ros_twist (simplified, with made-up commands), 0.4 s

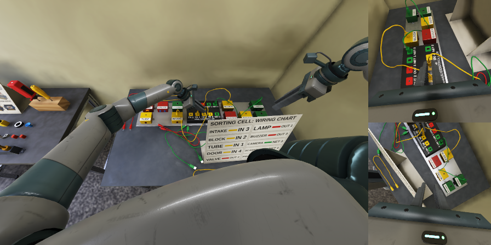R 318 -537 1095, 20 14 -97, 55 -84 -1, 28. L 532 -298 894, -22 -64 -74, -95 32 0, 13. Base. Head -19 58. Camera 119 -26 1522, 49 -17 -85, -33 -95 0

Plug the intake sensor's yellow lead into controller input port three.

right_twist: {linear: {x: 0.000, y: 0.000, z: 0.000}, angular: {x: 0.00, y: 0.00, z: 0.00}}
right_gripper: {position: 0.028}
left_twist: {linear: {x: -0.001, y: -0.001, z: -0.054}, angular: {x: 0.00, y: 0.00, z: 0.00}}
left_gripper: {position: 0.000}
cmd_vel: {linear: {x: 0.000, y: 0.000}, angular: {z: 0.000}}
head: {pan: 0.00, tilt: 0.00}
